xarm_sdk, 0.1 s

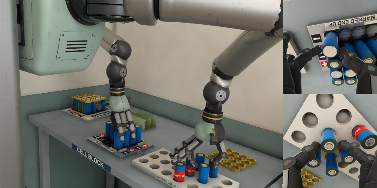R 405 -319 79, -3 3 -100, -64 76 4, 36, tips 0 -28 145, 23 100 132, 0 26 147, -23 102 129. L 382 45 88, 5 -5 -100, 32 95 -3, 30, tips 0 25 145, 23 -77 146, 0 -23 147, -23 -77 146. Base. Camera -371 -715 511, 73 64 -25, 67 -74 5
right.set_servo_cartesian([404.5, -318.6, 79.1, 177.6, -0.1, -139.9])
right.set_gripper_position(241)
right.move_thumb(0.0, -27.6, 145.3)
right.move_index(23.0, 99.9, 131.6)
right.move_middle(0.0, 25.9, 146.7)
right.move_ring(-23.0, 102.2, 129.5)
left.set_servo_cartesian([381.6, 45.2, 88.3, -178.4, 3.6, 161.3])
left.set_gripper_position(204)
left.move_thumb(0.0, 24.7, 144.9)
left.move_index(23.0, -76.9, 145.7)
left.move_middle(0.0, -23.2, 147.0)
left.move_ring(-23.0, -77.2, 145.7)
base.move(0.0, 0.0, 0.0)

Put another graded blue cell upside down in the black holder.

right.set_servo_cartesian([404.4, -318.3, 79.5, 177.6, 0.0, -139.9])
right.set_gripper_position(104)
right.move_thumb(0.0, -21.5, 145.3)
right.move_index(23.0, 102.6, 129.0)
right.move_middle(0.0, 20.9, 146.7)
right.move_ring(-23.0, 102.1, 129.7)
left.set_servo_cartesian([381.4, 46.3, 99.8, -178.4, 3.6, 161.3])
left.set_gripper_position(214)
left.move_thumb(0.0, 26.8, 144.9)
left.move_index(23.0, -76.3, 145.7)
left.move_middle(0.0, -24.2, 146.5)
left.move_ring(-23.0, -76.6, 145.6)
base.move(0.1, 0.0, 0.0)
